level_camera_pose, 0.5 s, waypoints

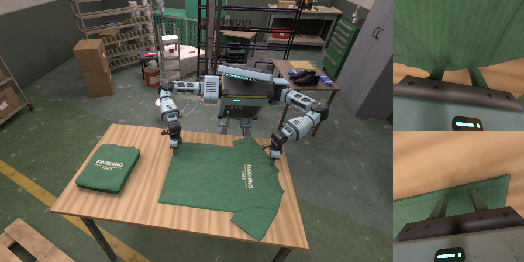R -130 1027 992, 0 100 0, 15 0 99, 52. L 494 1030 906, 0 100 0, 14 0 99, 52. Base. Camera 1045, 1 65 76, 100 -1 0
R467757498500600500515500599052 L623758476500600500514500599052 B500500500

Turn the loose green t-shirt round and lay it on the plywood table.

R467758498500600500515500599045 L624758477501600501514499599045
